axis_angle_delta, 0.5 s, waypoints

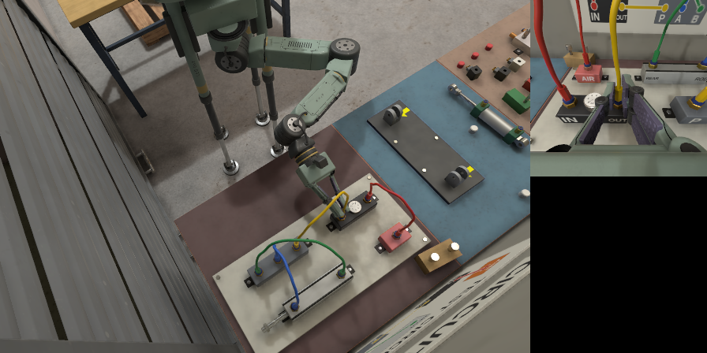R 857 98 92, 92 21 -33, 23 -97 2, 10. Base. Camera 1121 -121 960, -44 7 -90, 33 94 -9

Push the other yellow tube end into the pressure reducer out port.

gripper: 2.7
base: 0.0 0.0 0.0
